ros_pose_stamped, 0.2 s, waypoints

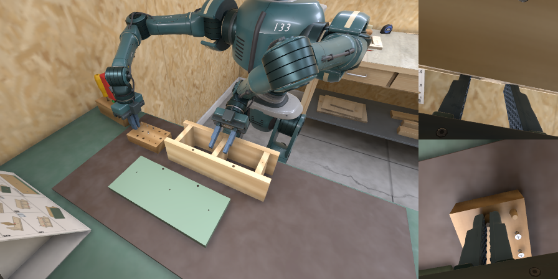R 443 -326 918, -1 0 -100, -98 -17 1, 6. L 376 34 968, 86 15 -50, -17 99 1, 40. Base. Camera 735 294 1429, -55 -46 -70, -62 78 -2
right_pose: {position: {x: 0.4428, y: -0.3264, z: 0.9178}, orientation: {x: 0.766, y: -0.643, z: -0.002, w: 0.003}}
right_gripper: {position: 0.0061}
left_pose: {position: {x: 0.3761, y: 0.0344, z: 0.9677}, orientation: {x: -0.072, y: 0.862, z: 0.046, w: 0.500}}
left_gripper: {position: 0.0396}
base: {forward: 0.0000, left: 0.0000, turn_left: 0.000}

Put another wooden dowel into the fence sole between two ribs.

right_pose: {position: {x: 0.4427, y: -0.3264, z: 0.9351}, orientation: {x: 0.766, y: -0.643, z: -0.001, w: 0.003}}
right_gripper: {position: 0.0000}
left_pose: {position: {x: 0.3768, y: 0.0388, z: 1.0108}, orientation: {x: -0.093, y: 0.862, z: 0.040, w: 0.496}}
base: {forward: 0.0000, left: 0.0001, turn_left: 0.000}
